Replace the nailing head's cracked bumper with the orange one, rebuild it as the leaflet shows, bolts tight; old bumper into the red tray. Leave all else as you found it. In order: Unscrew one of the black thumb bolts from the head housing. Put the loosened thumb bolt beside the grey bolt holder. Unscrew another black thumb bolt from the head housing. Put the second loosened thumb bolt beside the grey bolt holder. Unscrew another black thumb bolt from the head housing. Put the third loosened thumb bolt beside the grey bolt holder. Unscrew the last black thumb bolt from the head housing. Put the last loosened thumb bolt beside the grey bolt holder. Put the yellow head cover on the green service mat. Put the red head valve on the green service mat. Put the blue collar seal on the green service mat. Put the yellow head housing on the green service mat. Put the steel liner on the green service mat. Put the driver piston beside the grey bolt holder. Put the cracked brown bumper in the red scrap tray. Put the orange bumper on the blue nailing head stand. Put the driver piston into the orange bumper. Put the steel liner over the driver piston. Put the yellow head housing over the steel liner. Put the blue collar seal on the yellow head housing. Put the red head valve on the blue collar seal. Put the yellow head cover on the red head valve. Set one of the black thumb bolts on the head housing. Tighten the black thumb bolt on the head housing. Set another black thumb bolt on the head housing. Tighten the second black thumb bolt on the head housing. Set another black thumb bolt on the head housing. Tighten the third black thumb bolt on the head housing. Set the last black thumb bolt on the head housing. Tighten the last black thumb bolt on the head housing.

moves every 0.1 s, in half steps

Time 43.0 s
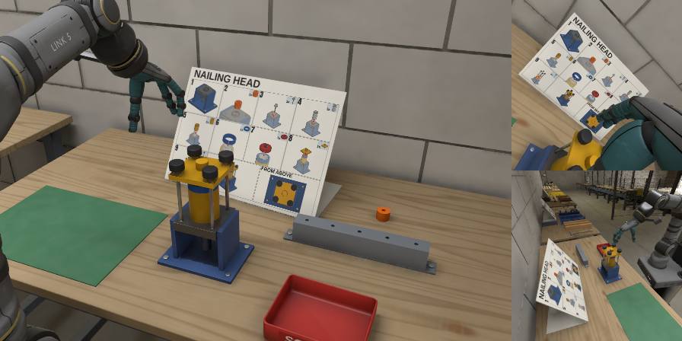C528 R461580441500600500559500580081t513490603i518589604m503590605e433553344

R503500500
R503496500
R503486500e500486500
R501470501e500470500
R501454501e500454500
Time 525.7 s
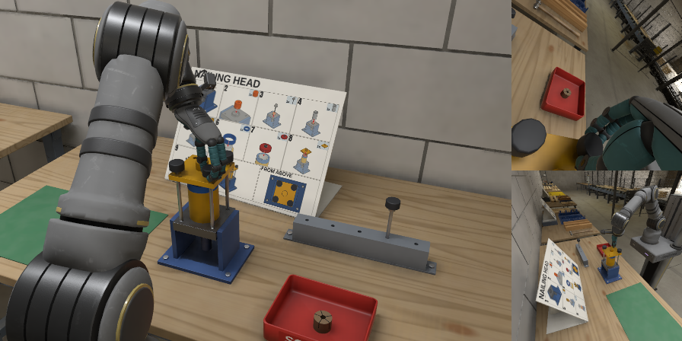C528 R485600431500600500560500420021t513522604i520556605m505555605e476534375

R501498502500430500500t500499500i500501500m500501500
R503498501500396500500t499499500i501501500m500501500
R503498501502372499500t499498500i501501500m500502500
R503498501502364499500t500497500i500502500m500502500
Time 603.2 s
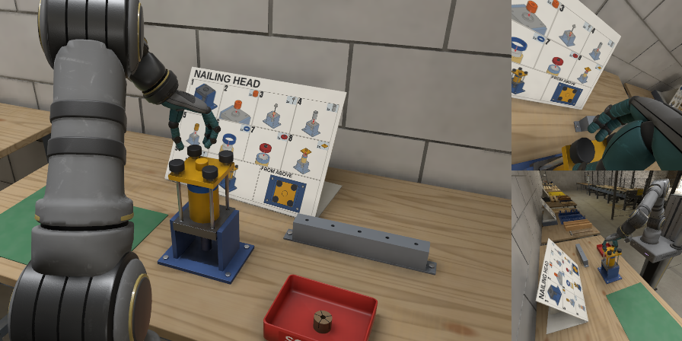C528 R476595452500600500594500534037t512515605i520564606m505564606e467527367

hold
R503492501t501501500
hold
hold
hold
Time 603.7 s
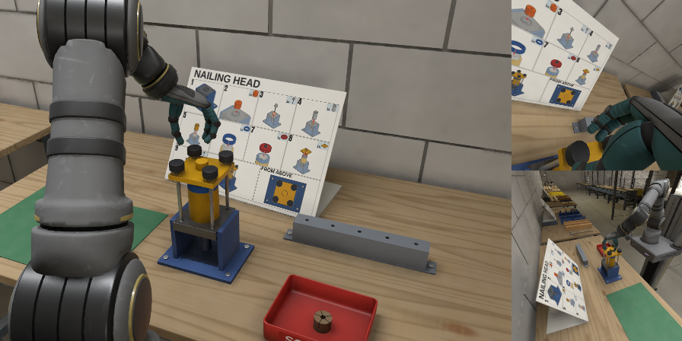C528 R476594452500600500594500533036t513515605i520563606m505564606e467527366

R502492492500484500500
R504484483500466500500
R506468468500440500500
R507458455500418500500
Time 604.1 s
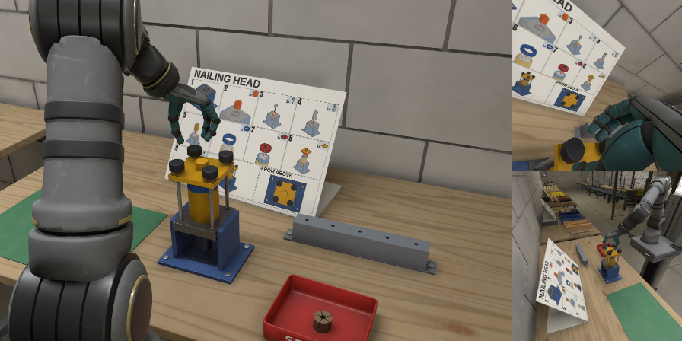C528 R476592450500600500587500549036t513515605i520563606m505564606e468523360

R507450446498400501500
R509448443498392501500
R508448445498394501500
R509450450500402500500
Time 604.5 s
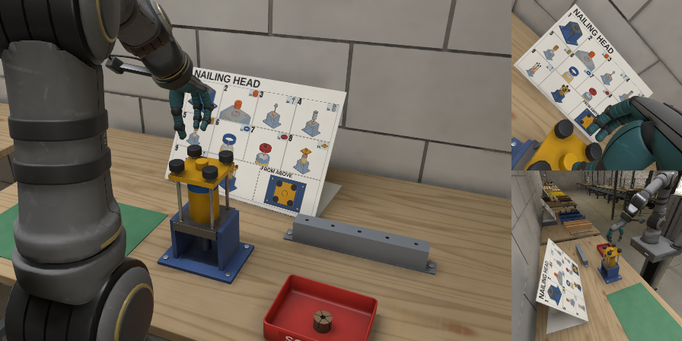C528 R477583440500600499543501590036t513515605i520563606m505564606e467517340

R507458462503420501500
R506468472503440501500
R505482485501464502500
R503490493
